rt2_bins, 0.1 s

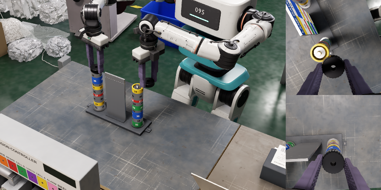R 549 -226 242, 0 0 -100, 1 -100 0, 50. L 477 13 251, -1 0 -100, -100 9 1, 50. Base. Camera 1425 889 1187, -57 -54 -62, -69 72 1

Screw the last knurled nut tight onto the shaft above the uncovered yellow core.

0 128 128 128 129 128 86 165 134 120 128 128 127 138 166 128 128 128
